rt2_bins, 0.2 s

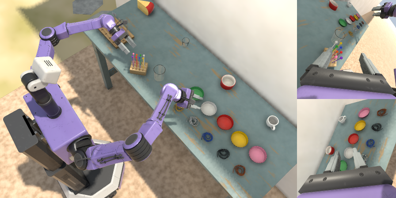R 676 -307 256, 66 -39 -65, -72 -57 -39, 40. L 599 220 212, 22 -82 -52, -77 -47 42, 85. Camera 120 -680 1504, 26 38 -89, 82 -57 -1

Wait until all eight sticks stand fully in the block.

0 128 128 128 128 128 128 147 102 129 139 128 128 127 0
